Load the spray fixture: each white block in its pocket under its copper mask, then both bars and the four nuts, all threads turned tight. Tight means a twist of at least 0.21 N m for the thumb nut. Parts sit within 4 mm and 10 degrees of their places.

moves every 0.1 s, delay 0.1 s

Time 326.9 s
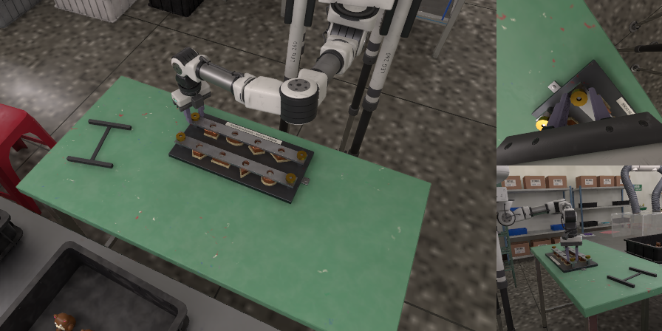C554 R453739469499600501566500575036e526666416

R500500500500441500500e501491501
R500500500500441499500
R500500500499441499500e498490503
R500500500499441500500
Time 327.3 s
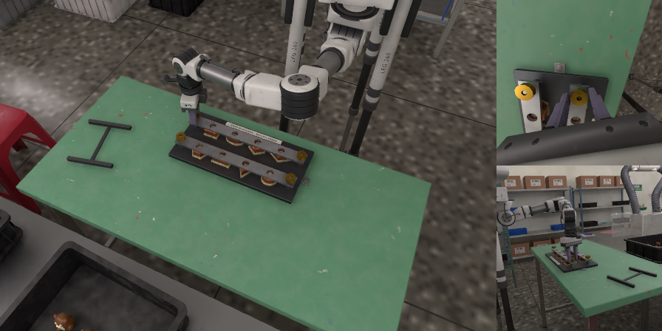C554 R453739469499600500490500600036e526663417

R500500500499441500500e499489503
R500500499500441500500
R500500500500441500500e498490504
R500500500500441500500
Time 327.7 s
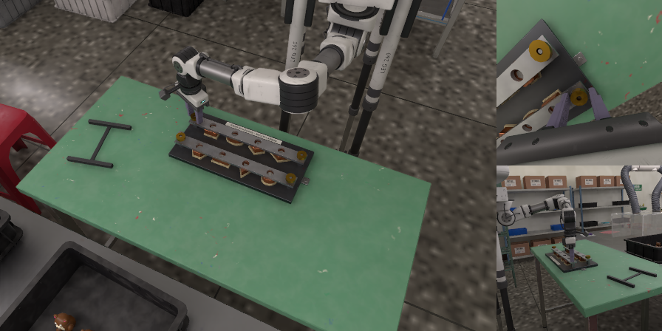C554 R453739469499600499420500560036e525659418

R500500500500441499500e497489505
R500500500500441499500
R500499500499441500500e497489505
R501500500499445500500e499489504
